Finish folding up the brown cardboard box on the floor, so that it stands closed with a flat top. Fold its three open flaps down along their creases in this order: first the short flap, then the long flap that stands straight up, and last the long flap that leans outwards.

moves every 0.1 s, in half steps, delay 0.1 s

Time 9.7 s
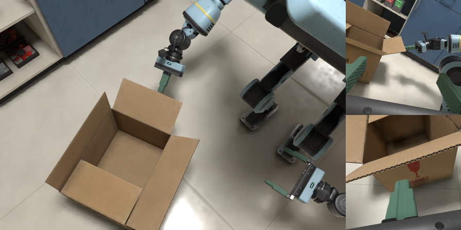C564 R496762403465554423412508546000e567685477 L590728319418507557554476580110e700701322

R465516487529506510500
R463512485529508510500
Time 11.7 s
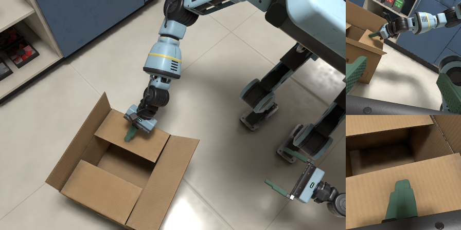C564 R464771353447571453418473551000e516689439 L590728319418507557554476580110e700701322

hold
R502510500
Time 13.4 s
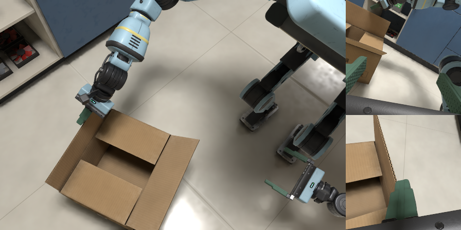C564 R428734355441570459422463550000e498666439 L590728319418507557554476580110e700701322

R464538505504500506500
R474546502504500504500e497512464
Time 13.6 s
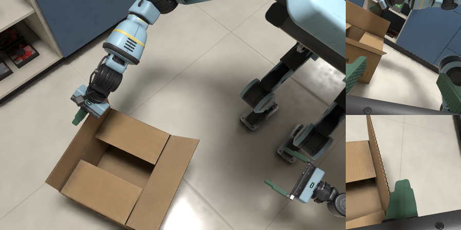C564 R422738356440569461422461549000e497668434 L590728319418507557554476580110e700701322

R486546499504500504500e495508464
R505530494e498506480
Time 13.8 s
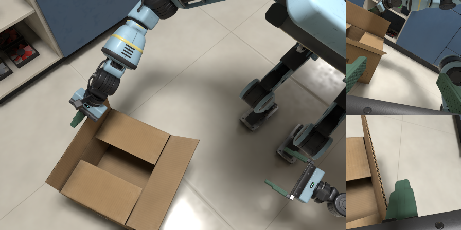C564 R421742356439570461423460549000e497668432 L590728319418507557554476580110e700701322

R529514486502500502500e504508498
R554506476504500502500e509512507
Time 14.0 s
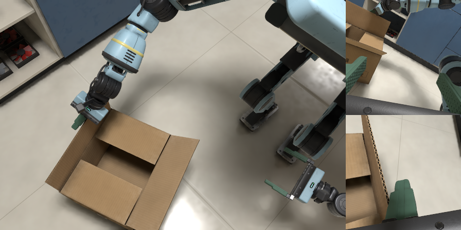C564 R422745355439569462423458548000e497669429 L590728319418507557554476580110e700701322

R574510468504498502500
R577520464502498500500
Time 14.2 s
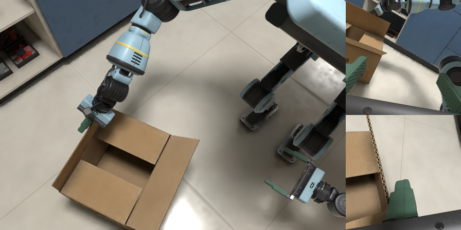C564 R429745352438569463423457547000e498670430 L590728319418507557554476580110e700701322

R575534464504498500500
R570550468504496500500
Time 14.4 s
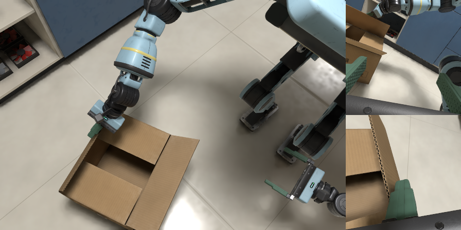C564 R438748348439570463423457546000e499673430 L590728319418507557554476580110e700701322

R564566471504496500500
R550578478504496500500
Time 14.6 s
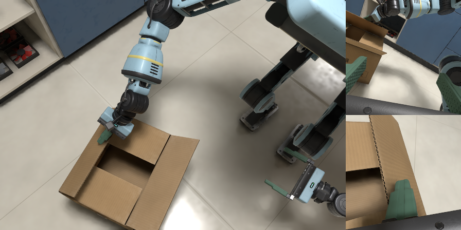C564 R445754345439570463422456544000e502677429 L590728319418507557554476580110e700701322

R539580483504496500500
R525566490
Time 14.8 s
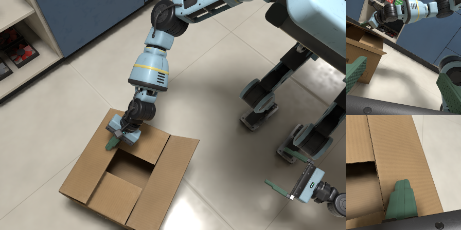C564 R450763342440571464421455543000e505682425 L590728319418507557554476580110e700701322

R516550495502498500500
R506528498
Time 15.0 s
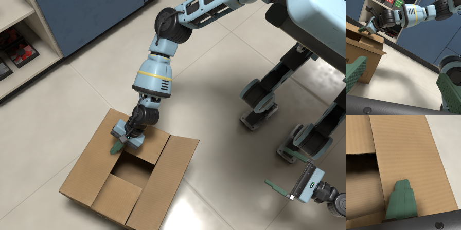C564 R452770341440571464421455542000e508686421 L590728319418507557554476580110e700701322

hold
hold
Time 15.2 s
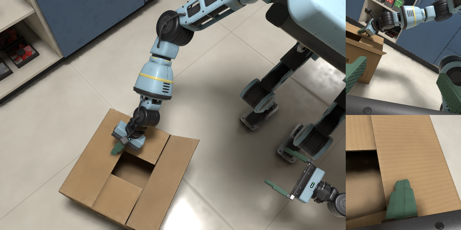C564 R453771341440571464421454541000e509687419 L590728319418507557554476580110e700701322

R521480486
R544452472
